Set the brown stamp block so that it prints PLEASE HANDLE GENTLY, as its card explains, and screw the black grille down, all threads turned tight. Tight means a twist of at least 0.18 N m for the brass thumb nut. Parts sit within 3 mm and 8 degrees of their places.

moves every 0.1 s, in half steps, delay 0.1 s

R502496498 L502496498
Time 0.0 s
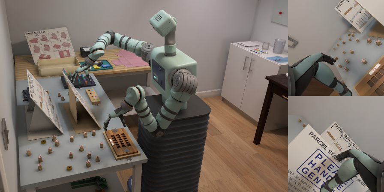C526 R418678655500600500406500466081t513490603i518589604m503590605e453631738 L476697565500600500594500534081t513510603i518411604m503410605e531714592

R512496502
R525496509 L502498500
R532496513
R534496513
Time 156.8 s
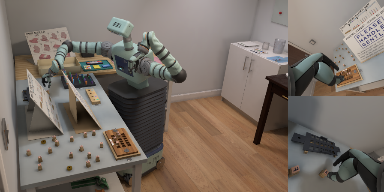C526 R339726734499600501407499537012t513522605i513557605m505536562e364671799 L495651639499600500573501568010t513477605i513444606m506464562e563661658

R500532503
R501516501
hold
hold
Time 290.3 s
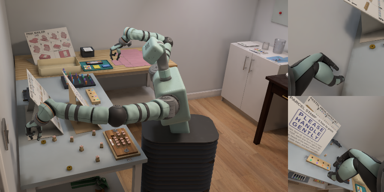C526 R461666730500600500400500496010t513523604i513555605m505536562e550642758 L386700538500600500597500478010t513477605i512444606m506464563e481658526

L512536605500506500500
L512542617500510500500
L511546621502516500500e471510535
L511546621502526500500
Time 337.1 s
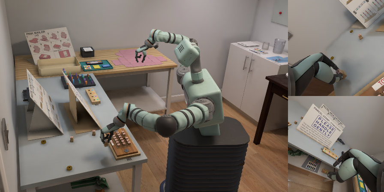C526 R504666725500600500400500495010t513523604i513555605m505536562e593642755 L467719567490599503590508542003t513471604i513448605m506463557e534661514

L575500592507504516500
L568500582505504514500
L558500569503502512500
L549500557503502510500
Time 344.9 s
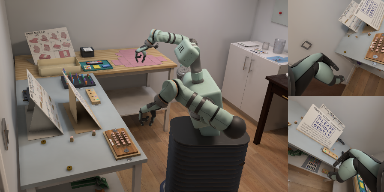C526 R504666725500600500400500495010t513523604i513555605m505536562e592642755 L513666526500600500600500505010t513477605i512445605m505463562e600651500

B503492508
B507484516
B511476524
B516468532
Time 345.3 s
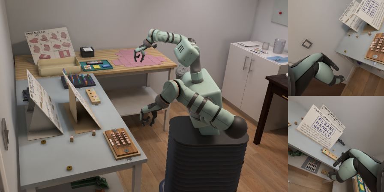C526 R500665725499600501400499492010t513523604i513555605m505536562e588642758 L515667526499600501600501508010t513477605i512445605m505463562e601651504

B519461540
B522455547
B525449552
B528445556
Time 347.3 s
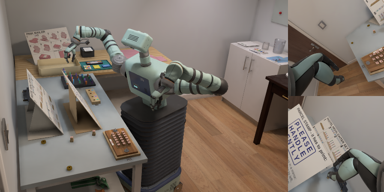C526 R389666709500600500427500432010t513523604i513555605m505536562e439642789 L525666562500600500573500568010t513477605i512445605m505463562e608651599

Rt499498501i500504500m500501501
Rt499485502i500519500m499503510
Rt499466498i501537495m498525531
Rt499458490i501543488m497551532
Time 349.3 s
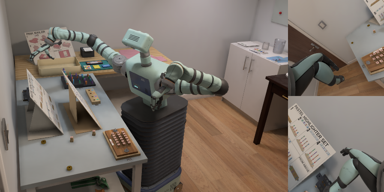C526 R341670709499599488418492444081t513469589i518610589m504610591e414650772 L525666562500600500573500568010t513477605i512445605m505463562e608651598

R393602548510522501500
R418602550513520501500
R441590546513516501500
R462570538511514500500
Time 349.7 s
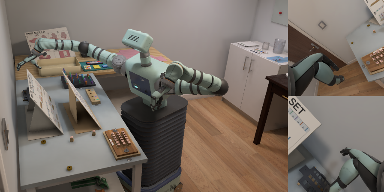C526 R316693718500600494410497456081t513469589i518610589m504610591e404660760 L525666562500600500573500568010t513477605i512445605m505463562e608651598

R480542525
R495518512504504501500
R502502504
hold
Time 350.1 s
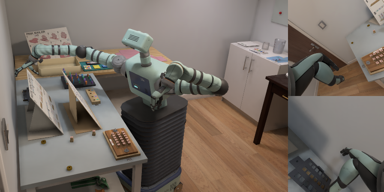C526 R310704724501600499408500462081t513469589i518610589m504610591e401664756 L525666562500600500573500568010t513477605i512445605m505463562e608651598

hold
hold
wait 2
R501496499
hold
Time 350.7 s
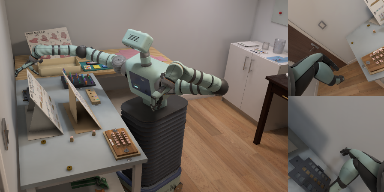C526 R310704724500600500407500462081t513469589i518610589m504610591e401664756 L525666562500600500573500568010t513477605i512445605m505463562e608651598

hold
R503518500t500501501i500499501m500499501
R501544501t500506506i500494506m500494506
R501566501t500511509i500489509m500488509
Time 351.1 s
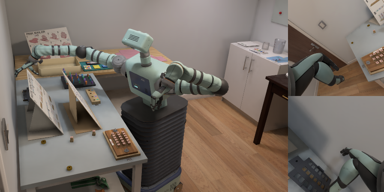C526 R310705724500600500407500462081t513469589i518610589m504610591e401665756 L525666562500600500573500568010t513477605i512445605m505463562e608651598

R501578501t500511508i500489508m500489508
R501578501i500494504m500494504
R503572500t500501501i500499500m500500499
R501558501t500498498i500497501m500499500
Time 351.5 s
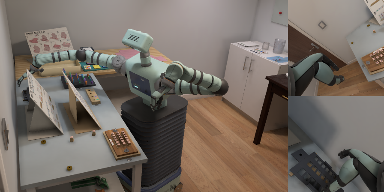C526 R310722724501600500407500462081t513480598i518598598m504599600e400672756 L525666562500600500573500568010t513477605i512445605m505463562e608651598

R503548500t500497497i500499501m500499501
R504536501t500501501
R504524501t500503502
R501510501t500509504i500495502m500496501
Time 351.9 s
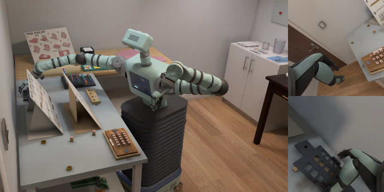C526 R310734724500600500407500462081t513479597i518598599m504598600e400677755 L525666562500600500573500568010t513477605i512445605m505463562e608651598

Rt500501501i500499500m500499500
Rt500504502i500497502m500498501
Rt500508502i500495502m500497501
Rt500511503i500493503m500496501
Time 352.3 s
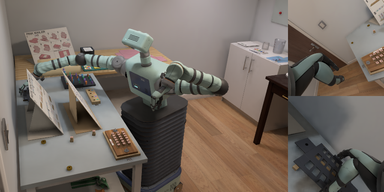C526 R310736724500600500407500462081t513484600i518595600m504596601e400678755 L525666562500600500573500568010t513477605i512445605m505463562e608651598

Rt500495498i500504498m500503499
Rt500491497m500504499
Rt500491496i500506497
Rt500496499i500502499
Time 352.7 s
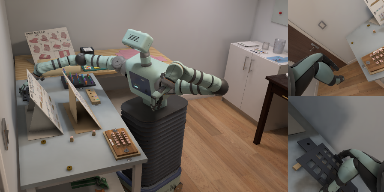C526 R310736724500600500407500462081t513485600i518595600m504597601e400678755 L525666562500600500573500568010t513477605i512445605m505463562e608651598

Rt500499500
Rt500502501i500498502m500498502
Rt500506503i500496503m500496503
Ri500494504m500495503
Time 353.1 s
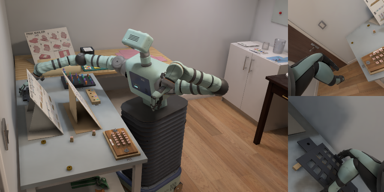C526 R310736724500600500407500462081t513482599i518597600m504597602e400678755 L525666562500600500573500568010t513477605i512445605m505463562e608651598

Ri500492504m500494503
Rt500506503i500492503m500494502
Rt500506502i500496501m500495501
Rt500502500i500499500m500495500
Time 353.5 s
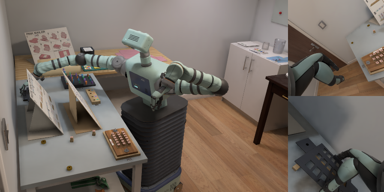C526 R310736724500600500407500462081t513486602i518590604m504589605e400678755 L525666562500600500573500568010t513477605i512445605m505463562e608651598

R503498500i500501500m500495500
Rt500509503i500497501m500498500
Rt500516505i500492502m500497501
R501492501t501522506i500489503m500495501
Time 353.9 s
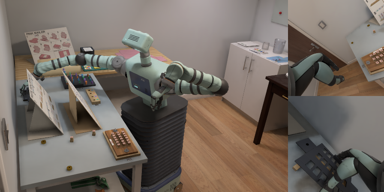C526 R310736724501600500407501462081t512486601i518590604m504588605e400678755 L525666562500600500573500568010t513477605i512445605m505463562e608651598

R501468501t501520505m500493501
R501440501t500518504m500492501
R503414500i499488503
R506400500
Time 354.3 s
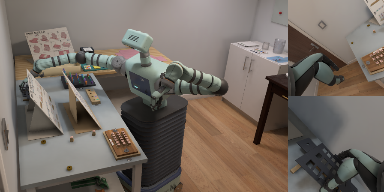C526 R310727724500600500407500462081t513489603i518590604m504589605e400675756 L525666562500600500573500568010t513477605i512445605m505463562e608651598

R504394501
R504394501
R506396503500498500500
R509396505500496500500
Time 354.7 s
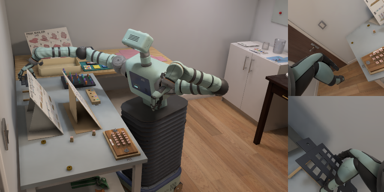C526 R310705724500600500407500462081t513489603i517589604m504588605e401667756 L525666562500600500573500568010t513477605i512445605m505463562e608651598

R519398509500492500500
R530404514500486500500
R553424525500474500500
R573444530500464500500
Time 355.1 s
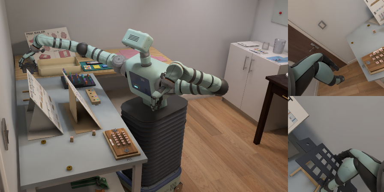C526 R315684726500600500411500454081t513489603i517589604m504588605e402660757 L525666562500600500573500568010t513477605i512445605m505463562e608651598

R587458515500452500500
R595466492499442499500
R594470470499438499500
R589472454500438497500
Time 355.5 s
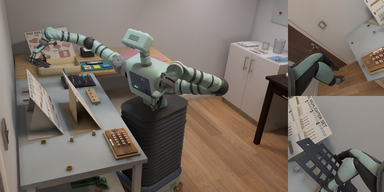C526 R334676727499600500435499424081t513489603i517589604m503588605e412652771 L525666562500600500573500568010t513477605i512445605m505463562e608651598

R584472444500438497500
R581472442499440499500t499517504i500489503
R577474443500442497500
R573476445500444497500
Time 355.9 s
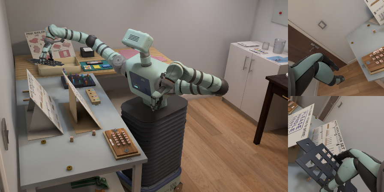C526 R352670715498600501475500403081t512488603i517589604m504588605e415649773 L525666562500600500573500568010t513477605i512445605m505463562e608651598

R563480452500454497500
R550482464499464499500
R530488479499478499500
hold
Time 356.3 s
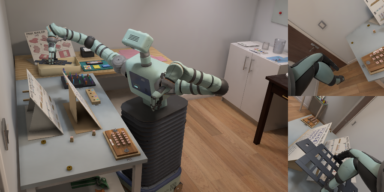C526 R363666706498600500506500400081t512488603i518589604m504588605e413651771 L525666562500600500573500568010t513477605i512445605m505463562e608651598

Rt501517504i500490503
hold
R501498501499500499500
hold
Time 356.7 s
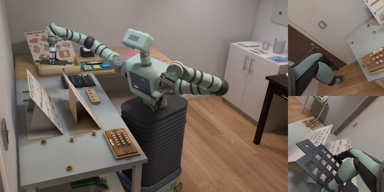C526 R364666706499600500508500400081t512488603i518590604m504588605e412651770 L525666562500600500573500568010t513477605i512445605m505463562e608651598

R503492500 L503492503e500488503
R506478503e497490497 L504478504499500501500e505462515
R506462505e499476499 L507462504e508434524
R506448505499500501500e496470496 L506450505e507420522
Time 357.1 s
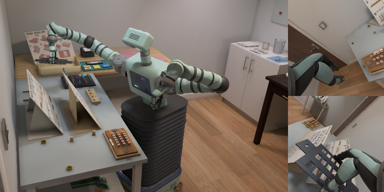C526 R364663706499600500508500400081t512488603i518590604m504588605e412650770 L525663562499600499573501568010t513477605i512445605m505463562e609647600

R506442503e491472489 L504444504e502420515
R501448501e491472486 L501450501e500432508
R500458497e494470489 L500458497e502442504
R500462497e498470493 L500462497e503446503
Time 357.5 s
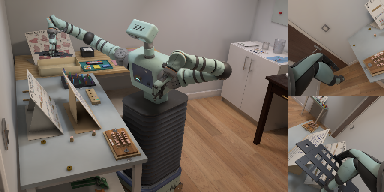C526 R365651707499600499508499400081t512488603i518590604m504588605e411643769 L526652563499600499573501568010t513477605i512445605m505463562e610630604

R503460500e498468493 L501460501e501446501
R501458501e498466493 L503458503e501446501
R501458501e498464490 L503458500e500446500
R500462500e498466490 L499462499e497448497
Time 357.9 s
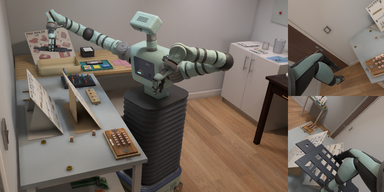C526 R364643706499600499508499400081t512488603i518590604m504588605e411635768 L526643562499600499573501568010t513477605i512445605m505463562e610618605

R500472497t502516504i499488503e498470493 L499474499500500500500e499452499
R500488497501500499500e498484493 L500488497e499466501
L500496500500500500500e496484502
R500498500
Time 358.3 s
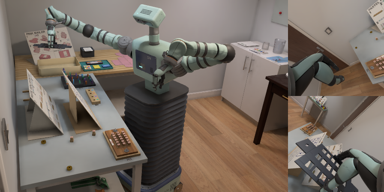C526 R364639706500600500508500400081t513487603i518588604m504587605e411629766 L525639562500600500573500568010t513477605i512445605m505463562e610608605

hold
Rt499517504i499490502m500494501
hold
L504496501 B495501501
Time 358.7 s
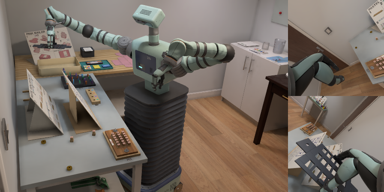C526 R364639706500600500508500400081t513488603i517588604m503587606e411630766 L525639562500600500573500568010t513477605i512445605m505463562e610608606

B485505501
B478508500
B480508500
B490505500
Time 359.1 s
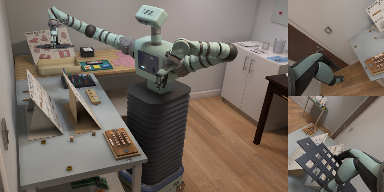C526 R370639709500600500508500400081t513488603i517588604m503588606e416629769 L531639565500600500573501568010t513477605i512445605m505463562e616607609

B500506500
R481510488501500499500 B506513500
B511522499
B515531499
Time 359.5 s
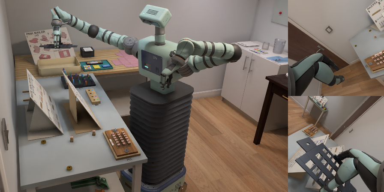C526 R372640706500600499508499400081t513488603i517588604m503588606e420630766 L533639562500600499573500568010t513477605i512445605m505463562e619608606

Rt498517504i501490503 B518539500
B521546500
B524552499
B526556499
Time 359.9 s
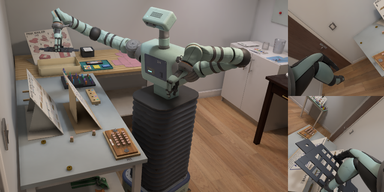C526 R380638686499600500508500400081t511488603i518589604m504588606e425629749 L541639542499600499573501568010t513477605i512445605m505463562e625607589

B527559499
Rt501516504 B528561500
B528561500
B527559499
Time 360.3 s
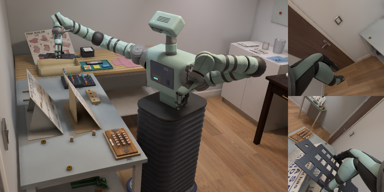C526 R388639659500600500507500400081t511488603i518589604m504588606e434630722 L549639514500600500574500568010t513477605i512445605m505463562e633608561

B526557499
B524553500
B521547500
Rt502516504i499489502 B519540499
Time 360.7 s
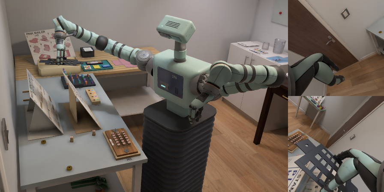C526 R397639633499600500507500400081t512488603i518589604m504588606e443630697 L558640488499600500574501568010t513477605i512445605m505463562e642607536

B516533499
B511525500
B507516500
hold
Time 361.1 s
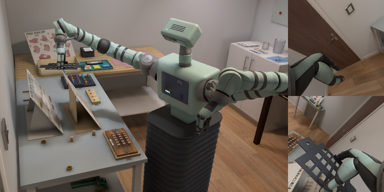C526 R401639619500600500507500400081t513488603i517588604m504587606e448630681 L562640474499600500574500567010t513477605i512445605m505463562e647607520

hold
hold
Rt499517504i500491503
hold
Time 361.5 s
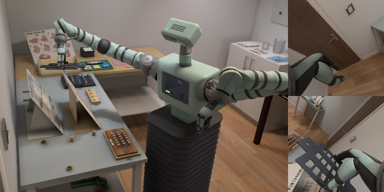C526 R401639620500600500507500400081t513488603i517588604m504587606e449629680 L562639475499600499574501567010t513477605i512445605m505463562e647607518

hold
hold
hold
hold
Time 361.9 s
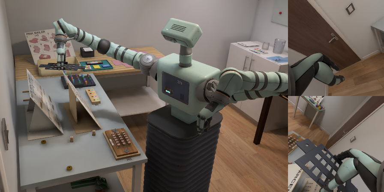C526 R401639619500600500507500400081t513488603i518589604m504587606e449630679 L562639474499600500574501567010t513477605i512445605m505463562e647608518

hold
R521516486500486500500
R540538469500470500500
R555554458500460500500
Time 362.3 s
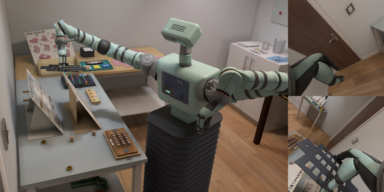C526 R404642617500600500514500401081t513488603i518589604m503587606e449630680 L562639475499600500574501567010t513477605i512445605m505463562e647608518

R564564450500452500500
R570570447500448500500
R570572447500446500500
R571572449501446499500
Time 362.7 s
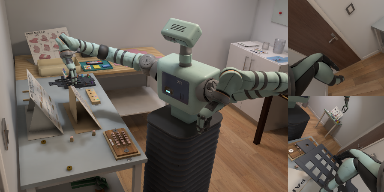C526 R418657606499600500549501413081t513488603i518589604m503587606e447638678 L562639474499600500574501567010t513477605i512445605m505463562e647608518

R574572451500446497500
R577570457499446499500
R579572464500446500500t500516504i499488503
R581572474500446500500
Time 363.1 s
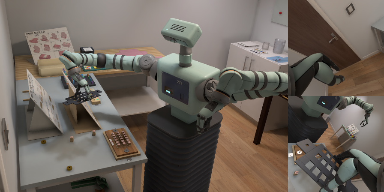C526 R434674596499600500580501440081t513488603i518589604m503587606e444648671 L562639474500600500574501567010t513477605i512445605m505463562e647608518

R583572481500448500500
R586572486500448497500
R586570492500446497500
R586570498500448500500
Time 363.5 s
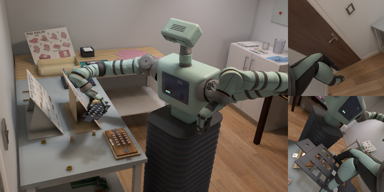C526 R452690591500600500597500477081t512487602i517588604m503587606e444660664 L562639474499600500574501567010t513477605i512445605m505463562e647607518

R586570500500450500500
R584566501501450499500
R578562501501454499500e518554462
R565554503499460499500
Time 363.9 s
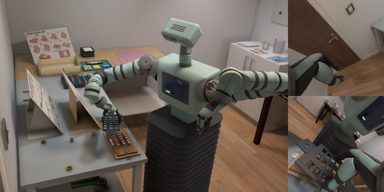C526 R471706591499600501599500516081t512487602i517588604m503587606e446671656 L562639474499600500574501567010t513477605i512445605m505463562e647607518

R554544503499468499500
R538534503500478500500
R523524502500488500500
R511512502500494500500
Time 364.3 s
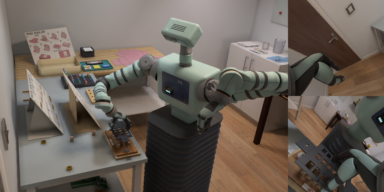C526 R481716591500600500593500536081t512487602i517588604m503587606e450680651 L562639474499600500574501567010t513477605i512445605m505463562e647607518

hold
hold
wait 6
R499498504
R500498506
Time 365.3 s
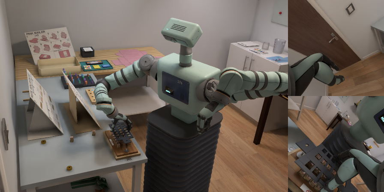C526 R482717591500600500593500538081t512487602i517588604m503587606e451681650 L562639474499600500574501567010t513477605i512445605m505463562e647607518

hold
hold
hold
R501518499
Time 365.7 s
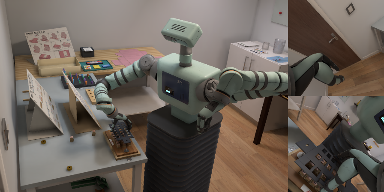C526 R482717592500600500593500538081t512487602i517588604m503587606e451681650 L562639474499600500574501567010t513477605i512445605m505463562e647607518

R503538497499500501500
R503538500
R501528501
R501518501
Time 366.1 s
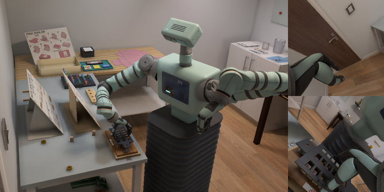C526 R482725591499600500593500538081t512487602i517588604m503587606e453685650 L562639474499600500574501567010t513477605i512445605m505463562e647607518

R501508501
R500504503
R500504503e506510500
R500504503e507510498
